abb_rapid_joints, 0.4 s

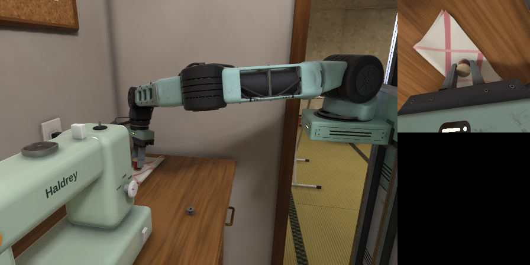R joints -30 91 -78 77 97 81 -108, 840 -147 28, 8 13 -99, 86 -51 0, 28. Torso joints 695. Camera 449 660 400, 20 -94 -29, -98 -21 0
MoveAbsJ [-30.3,91.1,-78.5,77.2,97.0,81.2,-107.7], vmax, fine, tool0;
g_MoveTo 28.4;
Set_torso [695.1];

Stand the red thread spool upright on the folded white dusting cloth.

MoveAbsJ [-30.1,91.1,-78.5,77.0,96.9,81.3,-107.5], vmax, fine, tool0;
g_MoveTo 44.4;
